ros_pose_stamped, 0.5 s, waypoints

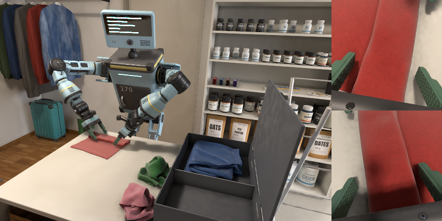R 394 -96 828, 5 64 -77, 100 -7 0, 93. L 408 54 830, -4 -58 -81, -100 5 1, 93. Base. Camera 1453 667 1467, -90 -28 -35, -31 95 4
right_pose: {position: {x: 0.3938, y: -0.0955, z: 0.8276}, orientation: {x: -0.688, y: -0.640, z: -0.251, w: 0.233}}
right_gripper: {position: 0.0931}
left_pose: {position: {x: 0.4082, y: 0.0541, z: 0.8295}, orientation: {x: 0.655, y: -0.690, z: 0.209, w: 0.226}}
left_gripper: {position: 0.0930}
base: {forward: 0.0000, left: 0.0000, turn_left: 0.000}

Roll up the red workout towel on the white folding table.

right_pose: {position: {x: 0.3945, y: -0.0976, z: 0.8234}, orientation: {x: -0.688, y: -0.640, z: -0.251, w: 0.233}}
left_pose: {position: {x: 0.4088, y: 0.0541, z: 0.8260}, orientation: {x: 0.655, y: -0.690, z: 0.209, w: 0.226}}
base: {forward: 0.0000, left: -0.0001, turn_left: 0.000}
